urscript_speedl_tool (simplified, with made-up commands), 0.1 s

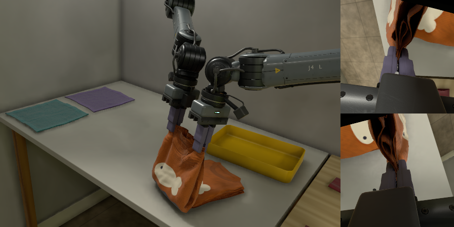R 35 414 847, -17 98 -11, -83 -20 -52, 6. L 105 415 737, -17 98 -11, 83 20 52, 7. Base. Camera 612, 2 40 92, 100 -6 0

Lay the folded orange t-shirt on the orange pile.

right: speedl(in_tool([-0.003, -0.076, 0.012, -0.21, 0.02, 0.01]), a=5)
right: rq_move(244)
left: speedl(in_tool([-0.010, 0.082, 0.012, 0.20, -0.02, 0.00]), a=5)
left: rq_move(234)
set_base([0.000, 0.000, 0.00])
